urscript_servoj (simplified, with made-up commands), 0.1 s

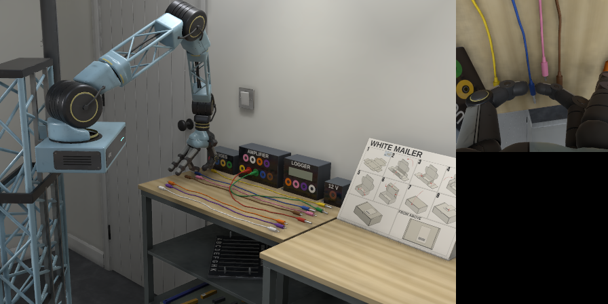R joints -41 57 25 95 -33 38 -130, 415 597 26, -3 -2 -100, -83 -55 4, 12, tips 0 -19 158, 30 125 157, 0 16 160, -30 125 157. Torso joints 655. Base. Camera 548 -1797 757, -1 97 -26, 100 1 1
servoj([-0.7218, 0.9966, 0.4326, 1.6558, -0.5823, 0.6595, -2.2687])
rq_move(235)
set_thumb([0.000, -0.019, 0.158])
set_index([0.030, 0.125, 0.157])
set_middle([0.000, 0.016, 0.160])
set_ring([-0.030, 0.125, 0.157])
set_torso([0.655])
set_base([0.000, 0.000, 0.0000])

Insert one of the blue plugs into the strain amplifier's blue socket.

servoj([-0.7297, 1.0199, 0.4198, 1.6510, -0.5959, 0.6369, -2.2588])
rq_move(236)
set_middle([0.000, 0.015, 0.160])
set_base([0.000, 0.000, 0.0001])
